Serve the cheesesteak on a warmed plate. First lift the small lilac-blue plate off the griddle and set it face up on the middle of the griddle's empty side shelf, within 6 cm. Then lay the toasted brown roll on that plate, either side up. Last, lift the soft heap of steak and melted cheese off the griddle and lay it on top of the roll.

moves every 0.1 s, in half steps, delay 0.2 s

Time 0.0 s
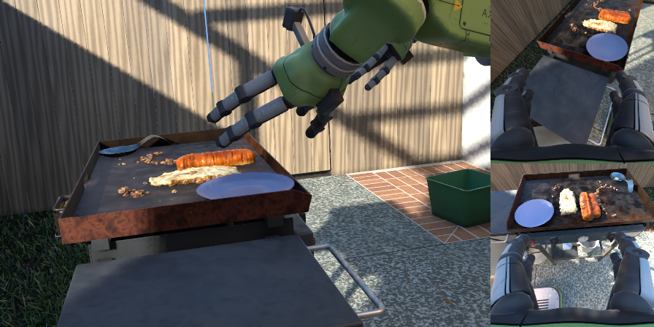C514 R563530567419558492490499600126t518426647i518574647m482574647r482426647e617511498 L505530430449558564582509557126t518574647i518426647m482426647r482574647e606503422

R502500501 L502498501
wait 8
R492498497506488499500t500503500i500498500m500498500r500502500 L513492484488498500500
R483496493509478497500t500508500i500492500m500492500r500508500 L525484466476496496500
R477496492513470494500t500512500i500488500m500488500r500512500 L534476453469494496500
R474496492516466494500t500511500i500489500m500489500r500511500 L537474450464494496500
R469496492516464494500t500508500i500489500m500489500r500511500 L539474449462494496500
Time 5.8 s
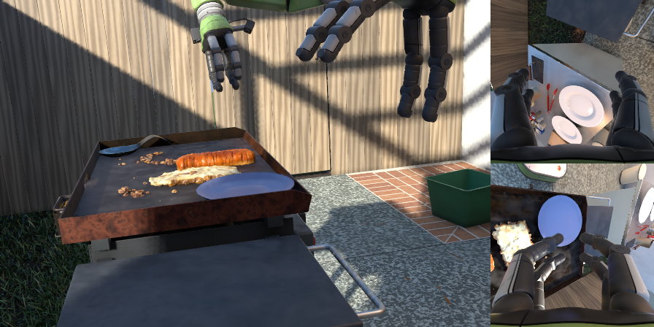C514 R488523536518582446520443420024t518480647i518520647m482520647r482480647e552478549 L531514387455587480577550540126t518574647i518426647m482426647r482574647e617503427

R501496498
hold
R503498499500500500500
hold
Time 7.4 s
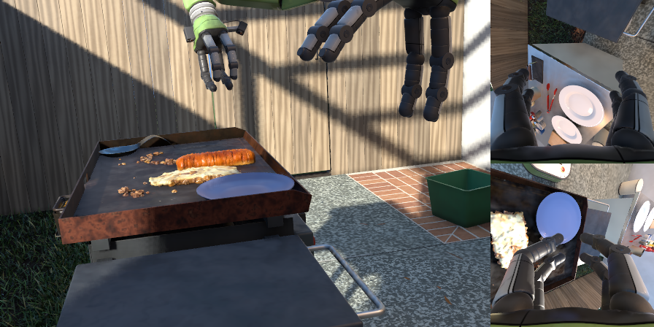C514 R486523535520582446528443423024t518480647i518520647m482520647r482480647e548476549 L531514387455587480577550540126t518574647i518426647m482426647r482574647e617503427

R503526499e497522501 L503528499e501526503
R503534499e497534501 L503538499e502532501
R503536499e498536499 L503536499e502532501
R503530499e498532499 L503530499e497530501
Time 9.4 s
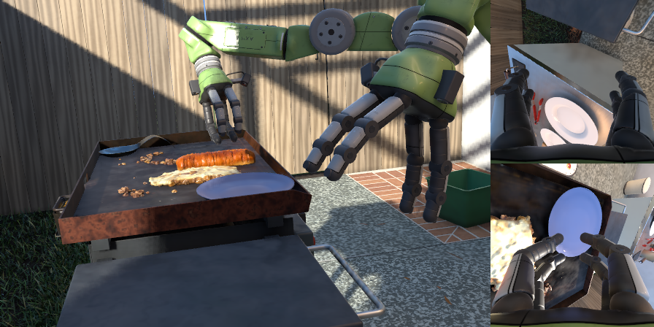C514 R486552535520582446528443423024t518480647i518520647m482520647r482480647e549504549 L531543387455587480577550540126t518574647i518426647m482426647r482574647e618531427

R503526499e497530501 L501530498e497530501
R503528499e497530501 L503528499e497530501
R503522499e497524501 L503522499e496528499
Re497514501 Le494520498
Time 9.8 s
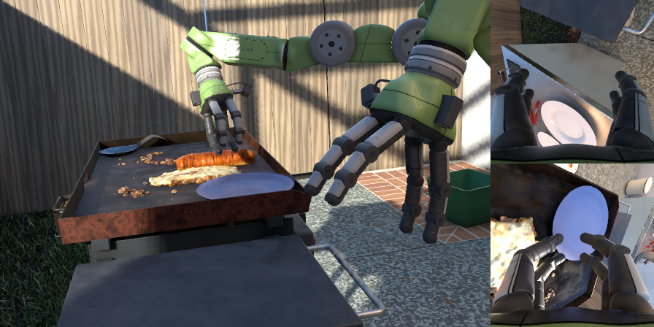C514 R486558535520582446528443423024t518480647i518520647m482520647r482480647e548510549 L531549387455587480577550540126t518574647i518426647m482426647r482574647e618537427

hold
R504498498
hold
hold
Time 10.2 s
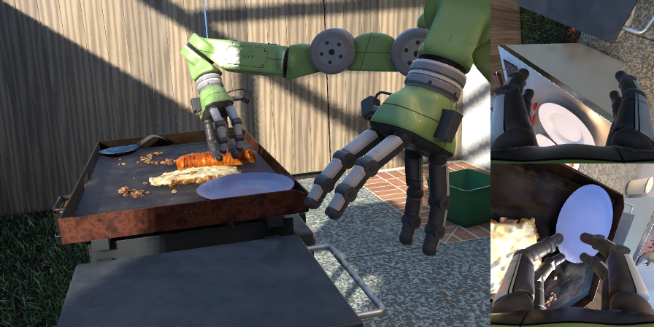C514 R486561535520582446529443423024t518480647i518520647m482520647r482480647e548513549 L531552387455587480577550540126t518574647i518426647m482426647r482574647e617541427

hold
hold
hold
L503500499
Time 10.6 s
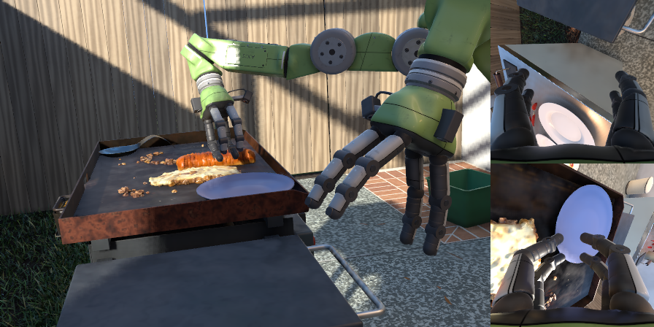C514 R486561535520582446528443423024t518480647i518520647m482520647r482480647e549513549 L531552387455587480577550540126t518574647i518426647m482426647r482574647e617541427

hold
hold
hold
hold
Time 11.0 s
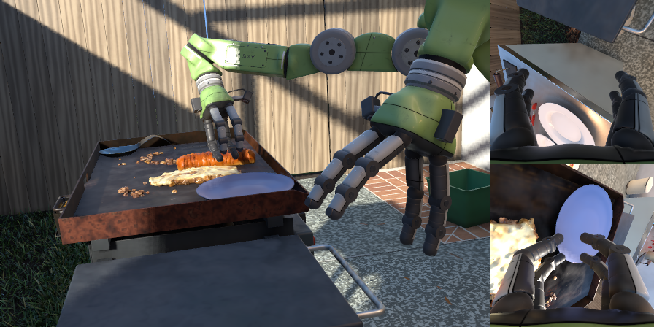C514 R486561535520582446528443423024t518480647i518520647m482520647r482480647e549513549 L531552387455587480577550540126t518574647i518426647m482426647r482574647e617541427

R503502499
R503520499
R504538498e500524500
R502548497e501522498
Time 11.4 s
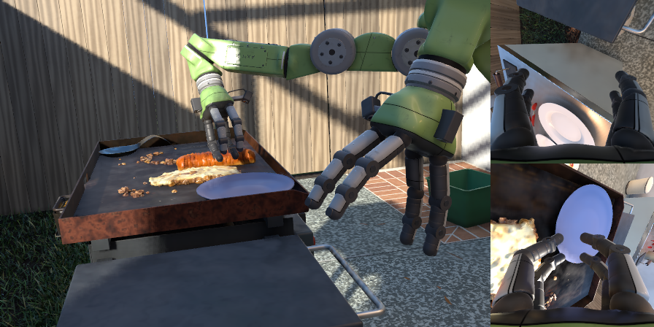C514 R486561535520582446528443423024t518480647i518520647m482520647r482480647e549514549 L531552387455587480577550540126t518574647i518426647m482426647r482574647e617541427

R502544497e499520497
R503534495
R504526493
R504522493
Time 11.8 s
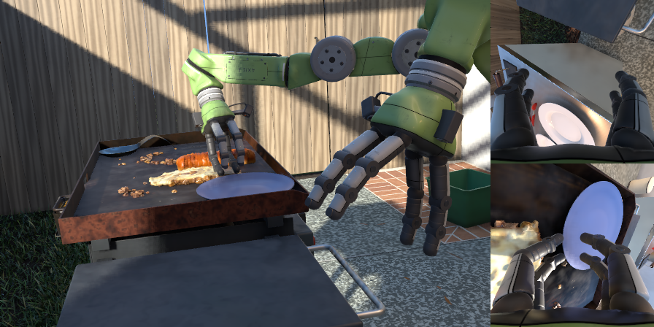C514 R486570535521582446528442423024t518480647i518520647m482520647r482480647e548518549 L531552387455587480577550540126t518574647i518426647m482426647r482574647e617542427

R505518496
R504510498
hold
R505508496t500497501
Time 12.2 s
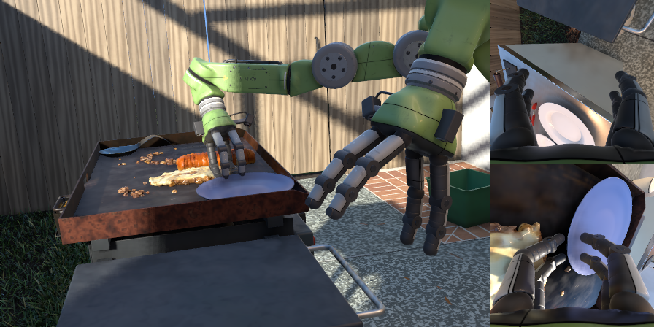C514 R486575534520582446529443423022t518482646i518520647m482520647r482481646e549521548 L531552387455587480577550540126t518574647i518426647m482426647r482574647e617542427

Rt500496502r500496501
Rt500495502
R505506496r500495501
R507504490t500494502
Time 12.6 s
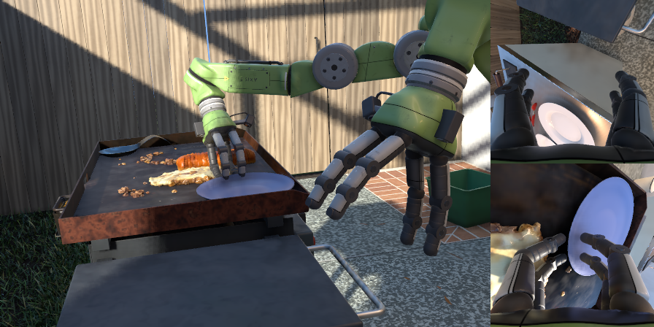C514 R486575534520582447529443423021t518483645i518520647m482520647r482483646e549522548 L531552387455587480577550540126t518574647i518426647m482426647r482574647e617542427

R510502485t500493502r500494501
R510502481
R510502481t500499502i500496500m500496500r500500501
Rt500503501i500494500m500494500r500504501
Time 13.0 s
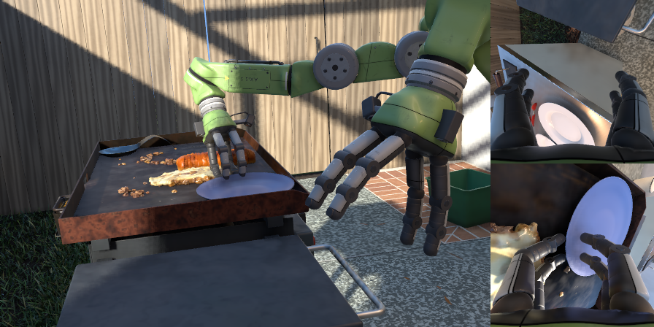C514 R487575533520582447529443423023t518482646i518520647m482520647r482481646e549522548 L531552387455587480577550540126t518574647i518426647m482426647r482574647e617542427

Rt500499500r500504500
Ri500494500m500494500r500505500
Ri500494500m500494500r500505500
Rt500497501i500494500m500494500r500501500
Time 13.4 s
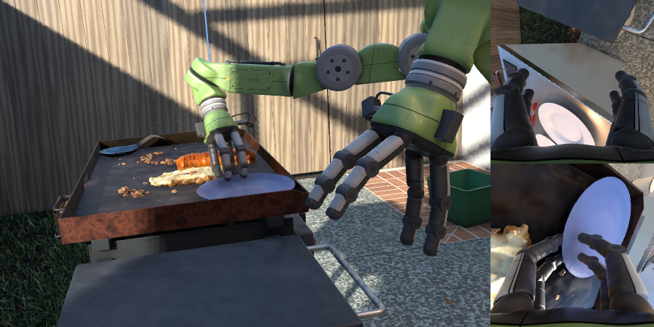C514 R488575530520582447529443423016t518483647i518516647m482516647r482483647e550522547 L531552387455587480577550540126t518574647i518426647m482426647r482574647e617542427

Ri500494500m500494500r500499500
Ri500494499m500494499
Rt500504499i500490496m500490496r500511496
Rt500518492i500473483m500473483r500531484
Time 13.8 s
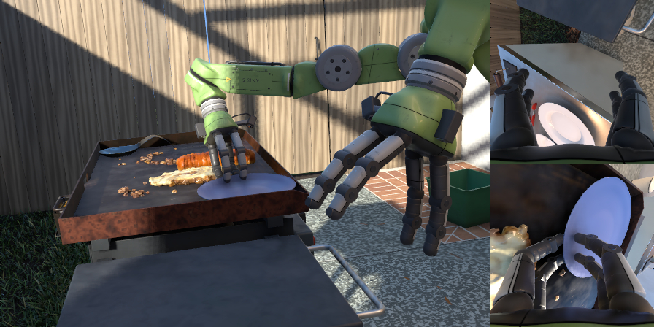C514 R488575530520582446528443423011t518483646i518509647m482509647r482484647e550522547 L531552387455587480577550540126t518574647i518426647m482426647r482574647e617542427

Rt500530484i500461469m500461469r500545470
Rt500531481i500459464m500459464r500547464
Ri500461466m500461466
Ri500461467m500461467
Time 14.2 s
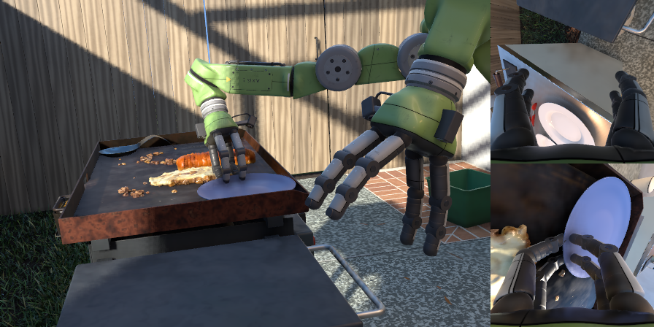C514 R488575530520582446528442423001t519486645i518503644m482503644r482487646e550522547 L531552387455587480577550540126t518574647i518426647m482426647r482574647e617542427

R504498501i500463470m500463470r500548463
R503482499503500502500
R503462499
R503450499
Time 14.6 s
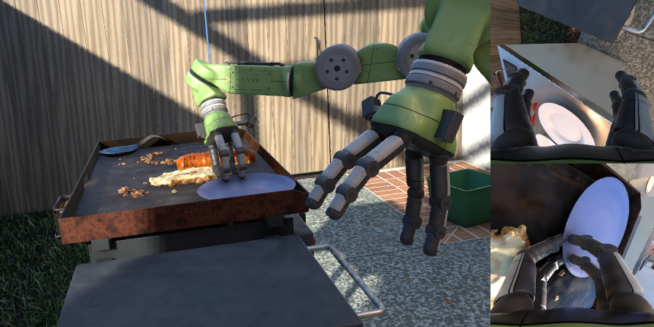C514 R488574530521581445528441424000t519486645i518501643m482501643r482486646e550522547 L531552387455587480577550540126t518574647i518426647m482426647r482574647e617542427

R503444499
R505438496i500462468m500462468r500545464
R506428492
R508416484500504500500
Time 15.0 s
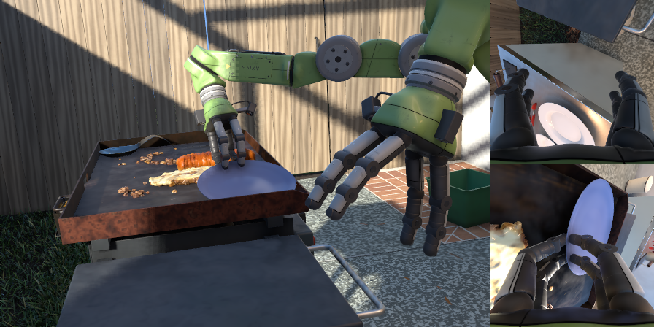C514 R488566530520581445528442424000t519489644i518502644m482502644r482489646e551516547 L531552387455587480577550540126t518574647i518426647m482426647r482574647e617542427

R510404481498508499500t500526484i500463469r500543466e512446493
R509406482496516499500m500461466e517462497
R508412484493524500500i500462467m500460465r500542467e522474500
R509430489492524497500e521484502
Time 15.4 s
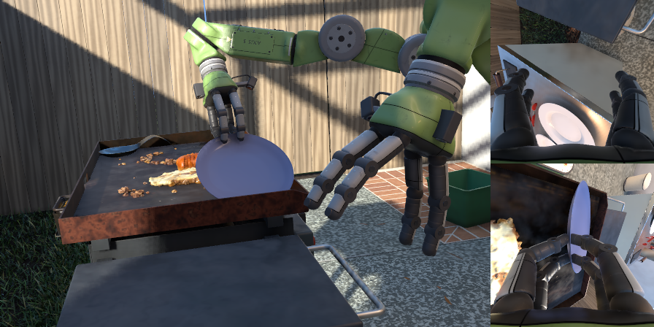C514 R489550527518582445526442422000t519490643i518502644m482503645r482491645e553506545 L531552387455587480577550540126t518574647i518426647m482426647r482574647e617542427

R507450493492520497500
R505472496
hold
R503496499498500499500
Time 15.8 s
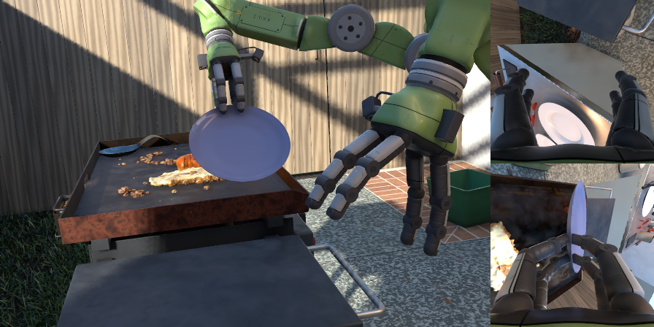C514 R490536525509580440513440421000t519490643i518502644m482503645r482491645e558502545 L531552387455587480577550540126t518574647i518426647m482426647r482574647e618541427

hold
R503496495497502501500 Le492512497
R502494472497510501500
R500496445498520499500
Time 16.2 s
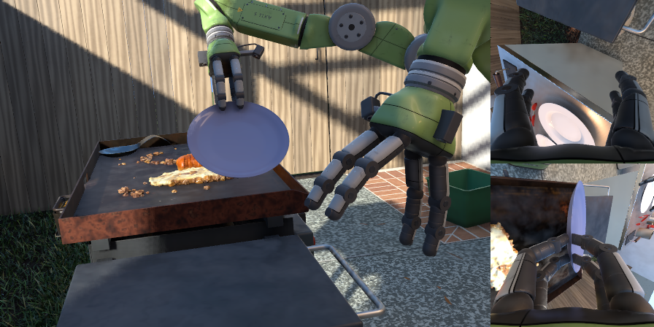C514 R490535525509579440511439422000t519490643i518502644m482503645r482491645e558501545 L531552387455587480577550540126t518574647i518426647m482426647r482574647e617541427

R500494421500530500500t499524486m500459464
R500498406498536499500
R500496399498538499500
R498498401498538499500
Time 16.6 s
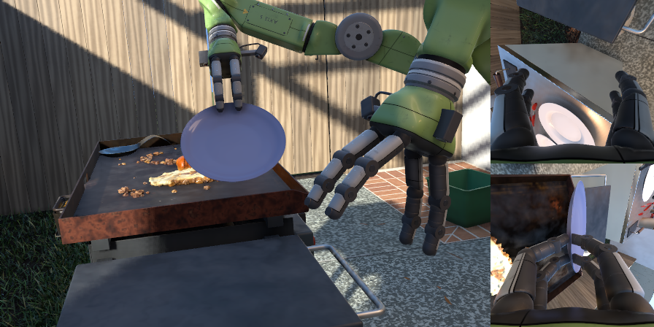C514 R489535515501579439501439421000t519490643i518502644m482503645r482491645e562508541 L531552387455587480577550540126t518574647i518426647m482426647r482574647e617542427

R498502401499538502500
R497506402499538502500
R498512401499538502500
R498518401498538499500e519540453 Le498498499
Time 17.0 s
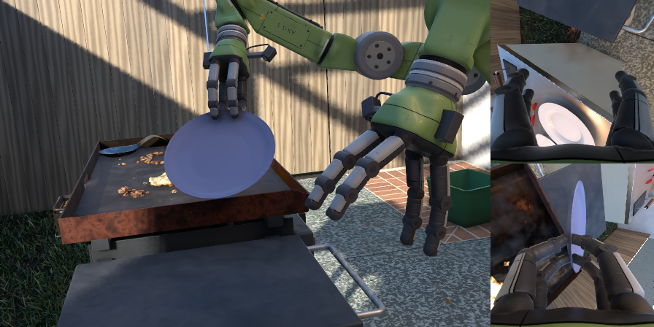C514 R488535497487580441482440422000t518490643i518502644m482503645r482491645e568517531 L531552387455587480577550540126t518574647i518426647m482426647r482574647e617542427

R498524401498538499500
R497528402500538500500
R498534401499540502500
R498540401499540502500
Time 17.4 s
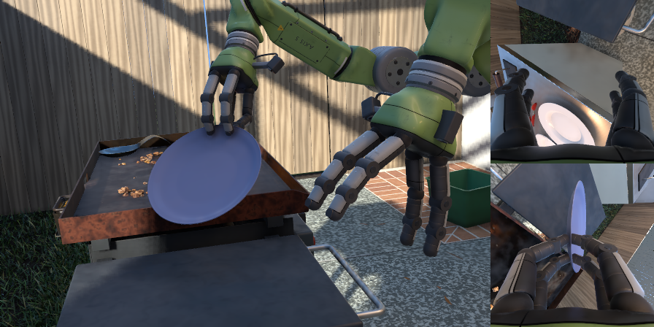C514 R486540474471580448459440431000t518490643i518502644m482503645r482491645e572525522 L531552387455587480577550540126t518574647i518426647m482426647r482574647e617542427

R498542401499538502500
R497544402499538502500
R502548413499534502500m500459463
R506552430499528502500
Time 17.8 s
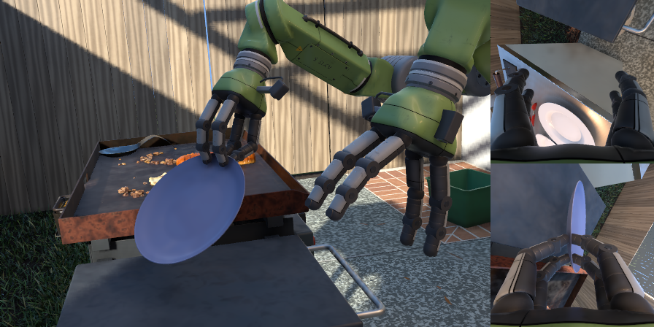C514 R485548454458581459441441444000t518490643i518502644m482503645r482491645e575529511 L531552387455587480577550540126t518574647i518426647m482426647r482574647e617542427

R514556461499518502500
R520558492499510502500
R524560511
R525558517
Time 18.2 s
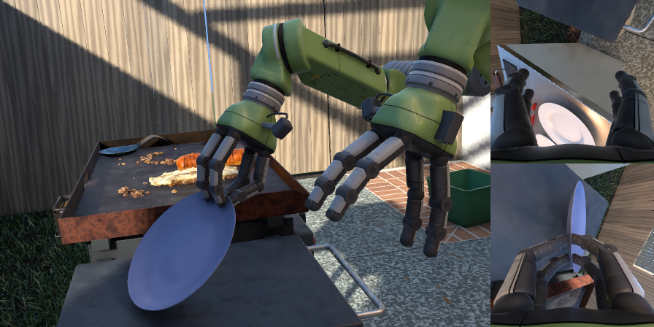C514 R485559439451581468431441457000t518490643i518502644m482503645r482491645e576531502 L531552387455587480577550540126t518574647i518426647m482426647r482574647e617542427

R522556517
R520554513
R517548511
R513544509i500463469r500543466
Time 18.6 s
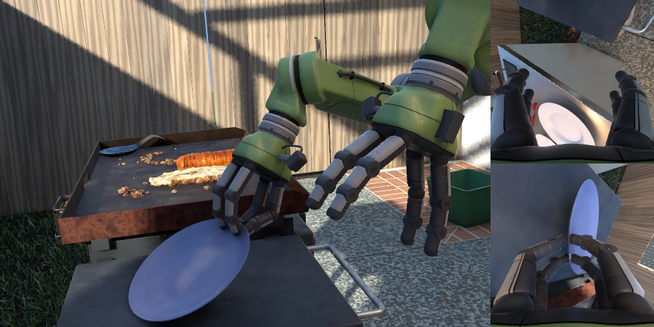C514 R489570441450581469431441458000t518489643i518501644m482502644r482490645e582538506 L531552387455587480577550540126t518574647i518426647m482426647r482574647e617542427

R510536507
R508534506
R504532505t500527484m500461465r500545464
R502532504504500498500t500521489i500471479m500468476r500537475
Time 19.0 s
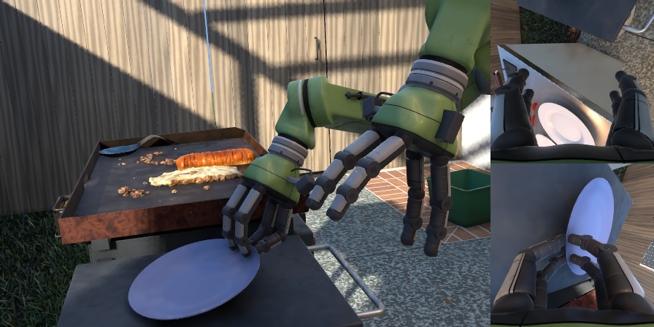C514 R492579442449580468431440459000t518488644i518501643m482502644r482489646e585542508 L531552387455587480577550540126t518574647i518426647m482426647r482574647e617542427

R501522503t500508496i500489494m500488493r500515493
R502512501t500500499i500501500m500501500r500501499
Rt500500499r500500499
Rt500500499i500503500m500503500r500500499
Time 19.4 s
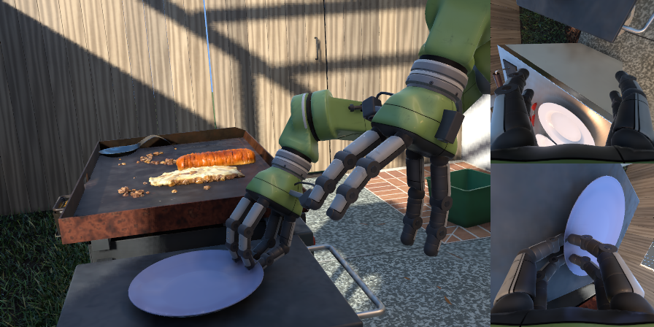C514 R493584443449580468432439459000t519486645i518501643m482502644r482488647e586544509 L531552387455587480577550540126t518574647i518426647m482426647r482574647e617542427

Rt500500499i500503500m500503500r500500499
Rt500495500i500509501m500509501r500495499
Rt500493501i500515502m500514502r500494499
Rt500491502i500514503r500494500
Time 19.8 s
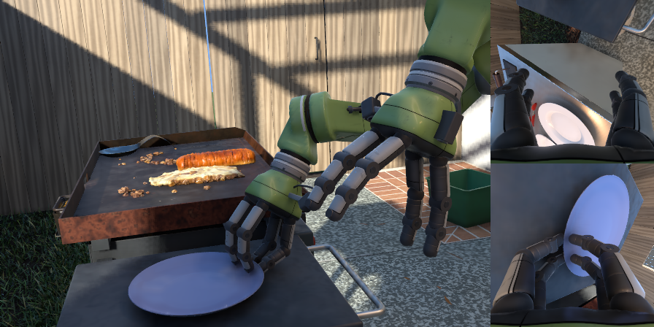C514 R493586443450581469431441458003t519484645i518503643m482504644r482485647e586544509 L531552387455587480577550540126t518574647i518426647m482426647r482574647e617542427

Rt500496501m500509502r500497500
Ri500505501m500505501r500500501
Rt500498501i500503501m500503501
Rr500501500
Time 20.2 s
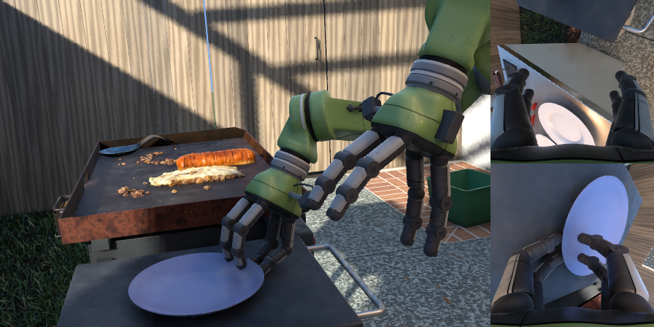C514 R493585443450581469431441458023t519478646i518517646m482517646r482479646e586543509 L531552387455587480577550540126t518574647i518426647m482426647r482574647e617542427

hold
Rt500497501
R503500502t499492501i500504500m500505500r500496500
R515496510t499484501i500510500m500510500r500490500
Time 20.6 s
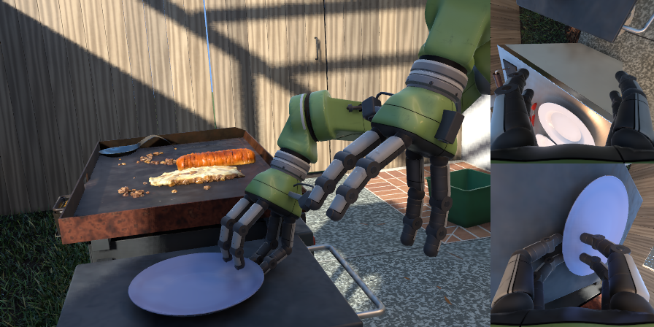C514 R493585443450581469431441458025t519479646i518520647m482519646r482480647e586543509 L531552387455587480577550540126t518574647i518426647m482426647r482574647e617542427

R527488518502498501500t500488501i500504500m500504500r500496500
R527468518506494502500t500484501i500507500m500507500r500493500
R518444512512488503500t500481500i500509500m500509500r500491500
R509414508517484507500t500484500i500515500m500515500r500485500
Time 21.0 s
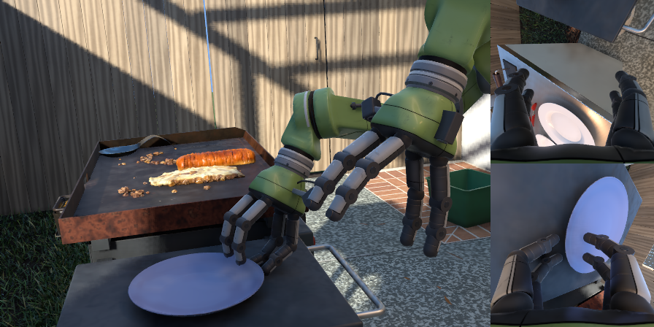C514 R495584444450581469431441458039t518471646i518526647m482526647r482474647e588544510 L531552387455587480577550540126t518574647i518426647m482426647r482574647e617542427

R506398513522480507500t500488500i500518500m500518500r500482500
R501400534523476508500t500490500i500519500m500519500r500481500
R495414562524476507500t500488500i500519500m500519500r500481500
R488444588523478505500t500489500i500516500m500516500r500484500
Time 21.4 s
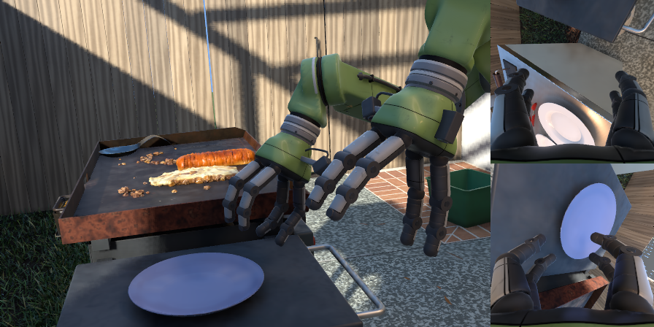C514 R498572447450582472437443447067t518453647i518536647m482536647r482464647e588539510 L531552387455587480577550540126t518574647i518426647m482426647r482574647e617542427

R482468603520482506500t500494500
R479484611518482505500t500499500
R478490610517482504500
R478492610517484504500
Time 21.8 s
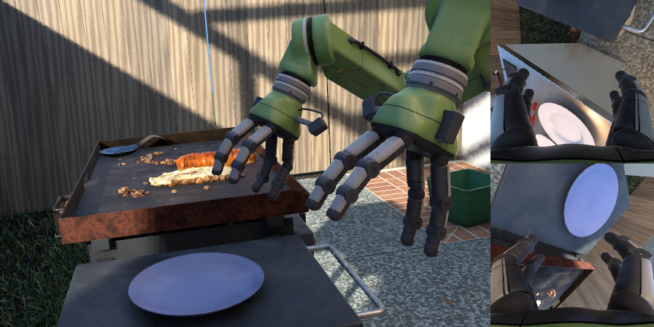C514 R496557463449583478451451428104t518439647i518559647m482559647r482441647e588536514 L531552387455587480577550540126t518574647i518426647m482426647r482574647e617542427

R479492608517486504500
R479494608518484505500
R479496611518484505500
R479496611517484504500
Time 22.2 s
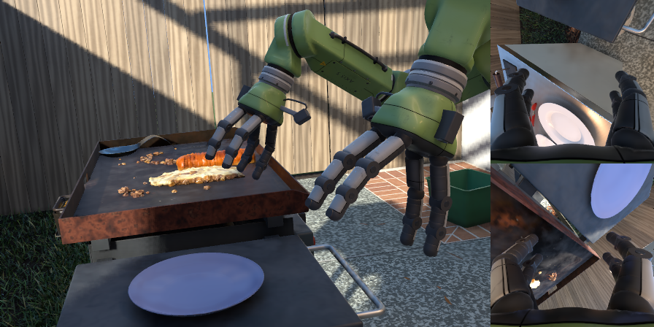C514 R491556483449584481461458418104t518440647i518560647m482560647r482440647e588536521 L531552387455587480577550540126t518574647i518426647m482426647r482574647e617542427

R479498608517484504500
R479500608517484504500
R479502608517484504500
R481502609514484504500
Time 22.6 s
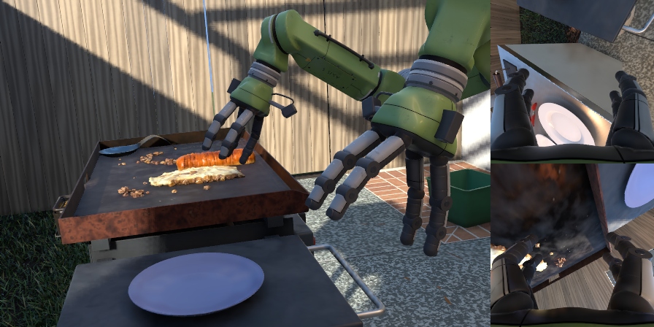C514 R486555508449585485474468409104t518440647i518560647m482560647r482440647e586537527 L531552387455587480577550540126t518574647i518426647m482426647r482574647e617542427

R481504609514484504500
R481506609514484504500
R480506607516484505500
R480506607516484505500
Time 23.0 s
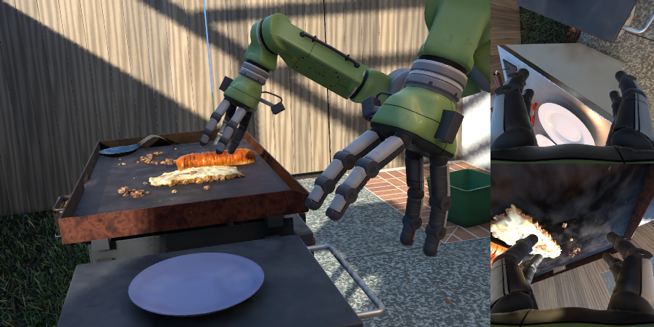C514 R481556531448585487487477404104t518440647i518560647m482560647r482440647e583537534 L531552387455587480577550540126t518574647i518426647m482426647r482574647e617542427

R480508607514484504500
R479508608514484504500
R480510607514484504500
R482508600514486504500
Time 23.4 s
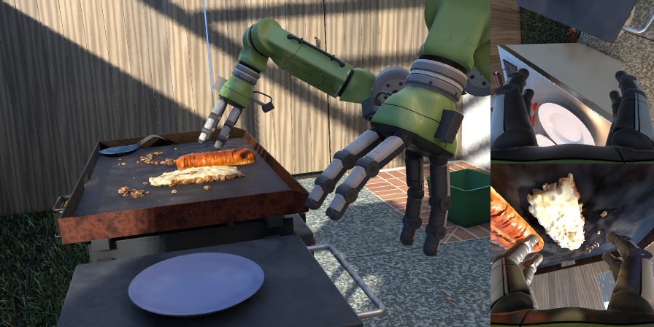C514 R477558553447584489499487401104t518440647i518560647m482560647r482440647e578536542 L531552387455587480577550540126t518574647i518426647m482426647r482574647e617542427

R484508593514488504500
R488504569511490502500
R492502545508494503500
R496498521
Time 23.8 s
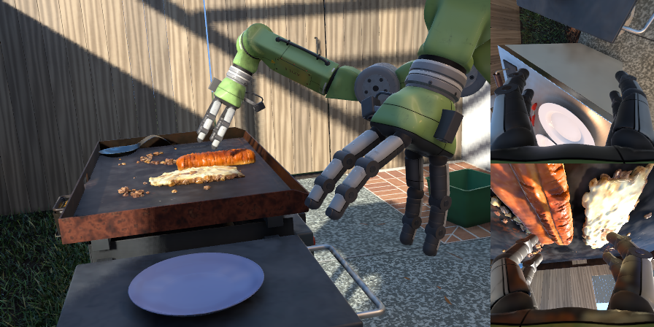C514 R472560574447584491511496401104t518440647i518560647m482560647r482440647e572534551 L531552387455587480577550540126t518574647i518426647m482426647r482574647e617542427

R500500507502500501500
R503498499
hold
R503500499
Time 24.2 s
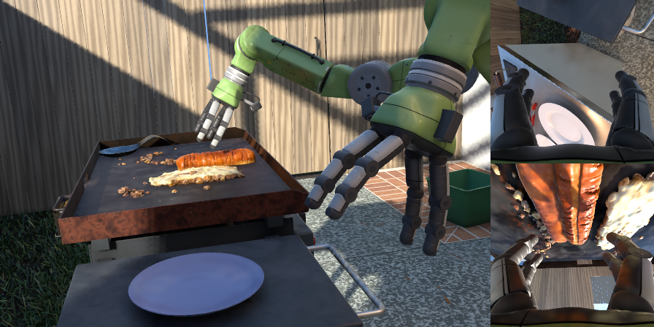C514 R471561581446584492514499401104t518440647i518560647m482560647r482440647e570533554 L531552387455587480577550540126t518574647i518426647m482426647r482574647e617542427

R501516503502498501500
R500532507502494501500
R501540506
R502538504
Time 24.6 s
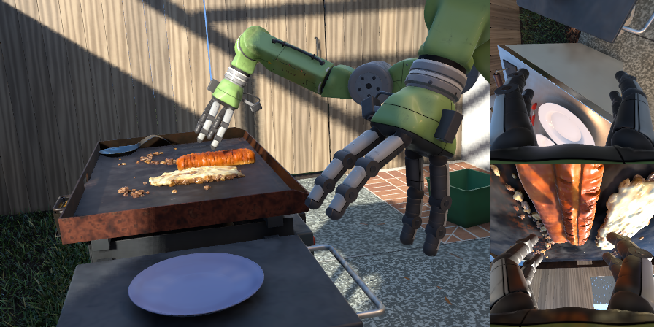C514 R471562581446584492514500401104t518440647i518560647m482560647r482440647e571534554 L531552387455587480577550540126t518574647i518426647m482426647r482574647e617542427

R503536499
R503532499t500503500i500499500m500498500r500502500
R504524498t500505500i500497500m500496500r500504500
R503518499
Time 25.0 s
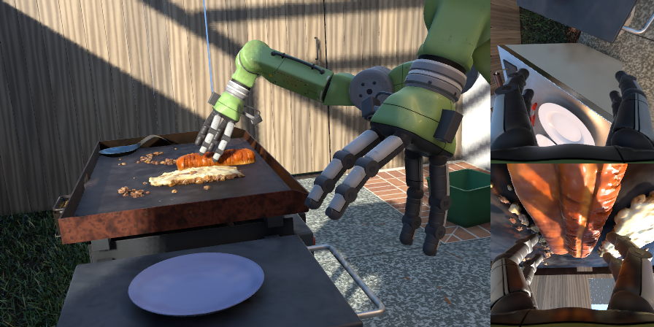C514 R471570582446584491517500401104t518440647i518560647m482560647r482440647e571537554 L531552387455587480577550540126t518574647i518426647m482426647r482574647e617542427

R503510499i500496500m500497500r500503500
R501506498t501500500m500497500r500503500
Rt500505501i500490501m500490501r500510501
Rt500512500i500481501m500481500r500519500e494508501
